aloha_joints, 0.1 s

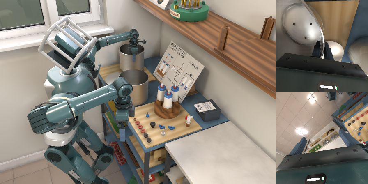R joints -5 127 29 107 -48 97 -149, 347 -333 350, 0 0 -100, 0 100 0, 110. L joints 121 97 -111 81 -96 100 -3, 312 642 140, -2 0 -100, 24 -97 -1, 14. Torso joints 381. Base. Camera 452 -1111 1108, -5 81 -59, 100 6 0
[2.114, 1.696, -1.930, 1.408, -1.674, 1.752, -0.046, 0.13, -0.090, 2.211, 0.509, 1.860, -0.844, 1.699, -2.604, 1.00, 0.381, 0.000, 0.000, 0.000]

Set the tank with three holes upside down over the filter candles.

[2.097, 1.702, -1.943, 1.412, -1.669, 1.719, -0.044, 0.13, -0.090, 2.211, 0.509, 1.860, -0.845, 1.699, -2.604, 1.00, 0.381, 0.000, 0.000, 0.000]
